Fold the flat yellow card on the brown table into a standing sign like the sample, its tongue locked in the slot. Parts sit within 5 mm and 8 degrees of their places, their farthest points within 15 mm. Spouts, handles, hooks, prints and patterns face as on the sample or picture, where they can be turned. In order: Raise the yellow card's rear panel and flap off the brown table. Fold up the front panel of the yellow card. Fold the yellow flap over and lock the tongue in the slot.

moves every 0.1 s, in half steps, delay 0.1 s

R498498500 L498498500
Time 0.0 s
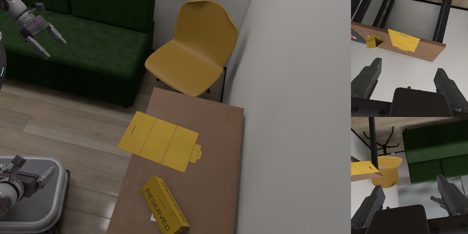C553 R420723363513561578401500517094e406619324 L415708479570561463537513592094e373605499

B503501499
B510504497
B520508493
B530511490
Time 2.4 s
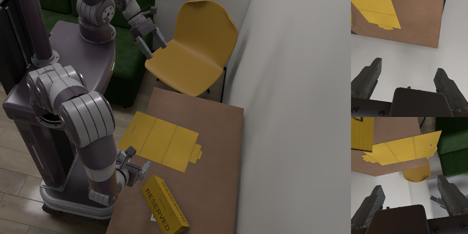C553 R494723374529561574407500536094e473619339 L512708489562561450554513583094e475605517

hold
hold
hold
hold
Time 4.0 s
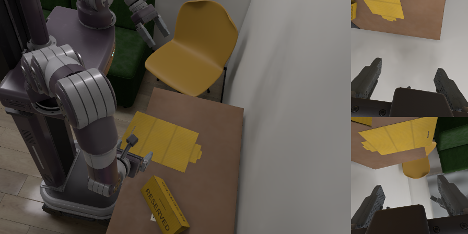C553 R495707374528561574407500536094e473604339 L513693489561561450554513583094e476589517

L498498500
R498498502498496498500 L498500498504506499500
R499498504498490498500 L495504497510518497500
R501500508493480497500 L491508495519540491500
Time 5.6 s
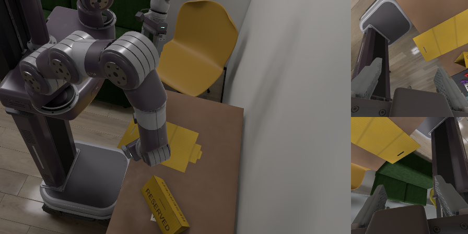C553 R496711384478579557420519443086e491600360 L503706485485592465545475414094e491587500

R505508518492454489500 L488522502512596486500
R507510517492456489500 L490524499510598484500
R507510517494456489500 L490524499506598487500
R505510518494454489496 L488524500503598490500
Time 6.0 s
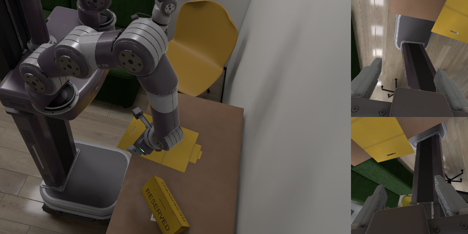C553 R498713387468584543445521419086e496599369 L501712485478597488473482405094e495589491

R507510519494454489500 L490526499499598490500
R509512521494454489494 L492528497495600491500
R509514521497454490500 L491530493491598493500
R509514519499456490500 L493530491487592494500
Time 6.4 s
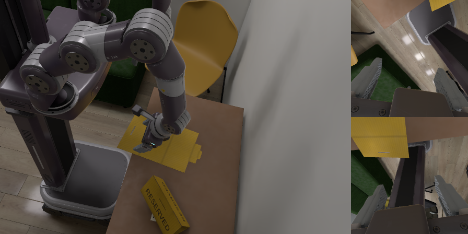C553 R500716391462588528478521405086e499600379 L500718484481598503415485450094e498593484

R508512517499462490500 L493528491483580494500
R508510517499466490496 L491526491481570495500
R508510517499470492500 L490526489479562495500
R508510517499472494500 L490526487475556493500
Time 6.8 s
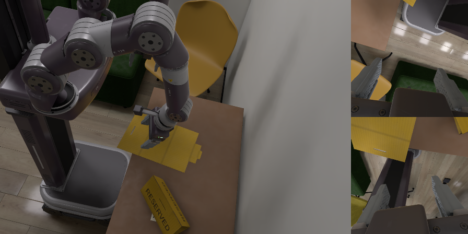C553 R502719395462591516508520402076e501601388 L498725482486599501401486507094e502598482

R505510518499472494500 L490526485469554494500
R505512518501472492500 L490528483467552493500
R510514517501472492500e506504513 L489528481462546491500e462546530
R513514518501472492497e508508527 L492520485471532492500e492530525
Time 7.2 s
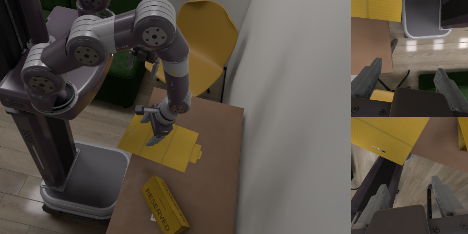C553 R504722399464593508529519406076e503603394 L497731479489598483411498546094e486606487

R510512517501476494500 L497508492485514496500
R503506510501486496500 L498500498496504499500
hold
hold
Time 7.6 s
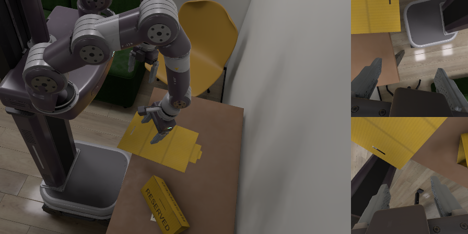C553 R506724402466594504543519412073e504604398 L497733477490596474416506555094e485610490

R498498498
hold
hold
hold
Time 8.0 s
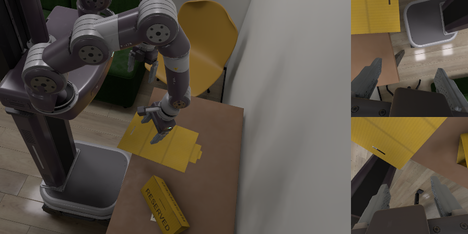C553 R506724401466594504543519412073e504604398 L497733477490596474416506555094e485610490

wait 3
L498498498
R496496499 L496498499
hold
hold
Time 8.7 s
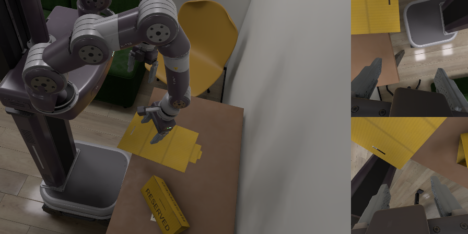C553 R506724401466594504543519412073e504604398 L496733477490596474416506555094e485610490

hold
hold
L498498500
L497500507502500500500
L493504519508502501500
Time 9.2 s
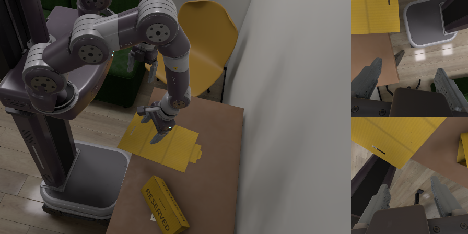C553 R506724401466594504543519412073e504604398 L496733477490596475416505555094e485610490

L487510536512504502500
L485514551516506502500
L486516561520508499500e516506516
L491518564521510495500e514506516
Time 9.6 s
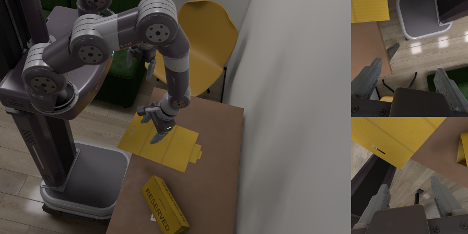C553 R506724401466594504543519412073e504604398 L494735486488598484418499558094e488610493

Re500500500 L495518563521512491500e525508523
L500518557516514488500
L508520541510514482500e533514532
Re500500500 L515520520499514480500e538518537
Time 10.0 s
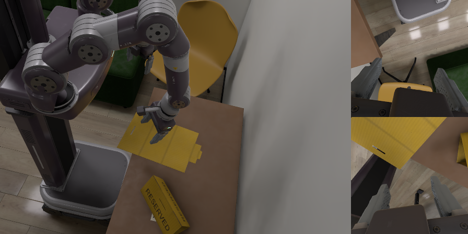C553 R506724401466594504543519412073e504604398 L494739499494600498424497565094e491612498

Re498500500 L517518492487512478500e538522543
Re496500501 L518512473478510475500e520522542
L514504454468508474500e514524542
Re500502500 L507494436460506477500e513524547
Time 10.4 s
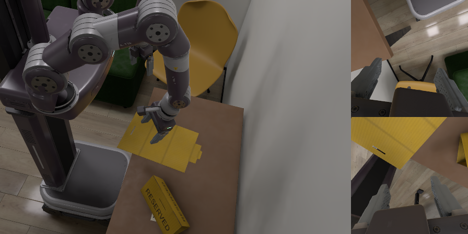C553 R506724401466594504543519412073e503604398 L498743497510599487431516570094e498617507

L501484425455504482500e510526543
L497476424454500486500
L494468426454500490500
L491466435456500492500
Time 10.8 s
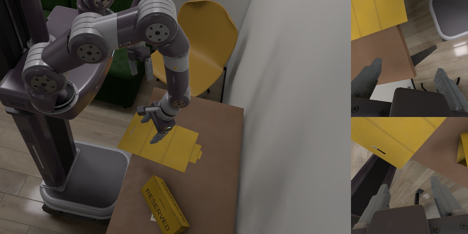C553 R506724401466594504543519412073e503604398 L498740482521588457436545562094e500622515

L489468449463500495500
L491474463473500498500
L493484479486500498500
L497492490494500499500
